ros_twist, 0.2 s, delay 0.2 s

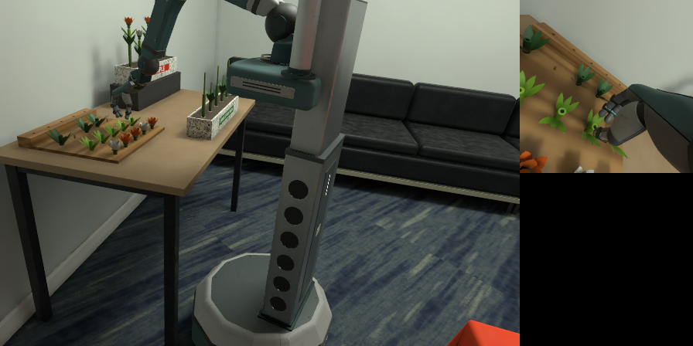R 661 35 838, 0 0 -100, 100 3 0, 21, tips 15 29 124, 24 65 126, 6 65 125. Base. Camera -341 1052 1281, 34 -84 -43, -90 -42 11

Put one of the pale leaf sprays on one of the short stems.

twist: {linear: {x: 0.001, y: 0.001, z: -0.044}, angular: {x: 0.00, y: 0.00, z: 0.00}}
gripper: {position: 0.021}
thumb: {thumb_x: 0.000, thumb_y: 0.000, thumb_z: 0.000}
index: {index_x: 0.000, index_y: 0.000, index_z: 0.000}
middle: {middle_x: 0.000, middle_y: 0.000, middle_z: 0.000}
cmd_vel: {linear: {x: 0.000, y: 0.000}, angular: {z: 0.00}}
